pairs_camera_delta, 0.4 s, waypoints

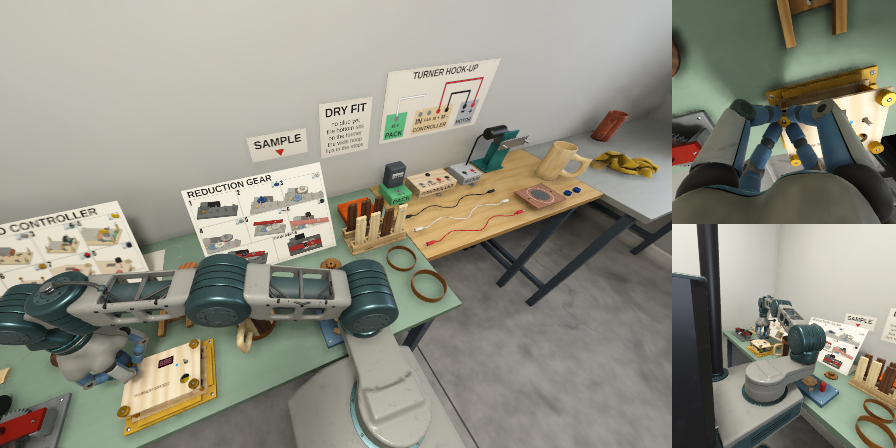R -474 321 566, 0 70 71, 80 43 -42, 15, tips 0 -17 157, 17 0 157, 0 17 157, -17 0 158. Base. Camera 709, 0 -70 -71

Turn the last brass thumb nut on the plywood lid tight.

position x=+0 y=+1 z=+0 rotation rx=+0.1 ry=+34.1 rz=+34.2 grip=-14 thumb thumb_x=+0 thumb_y=+6 thumb_z=-3 index index_x=-10 index_y=+0 index_z=-5 middle middle_x=+0 middle_y=-11 middle_z=-5 ring ring_x=+12 ring_y=+0 ring_z=-6 | base forward=+0 left=+0 turn_left=+0.0
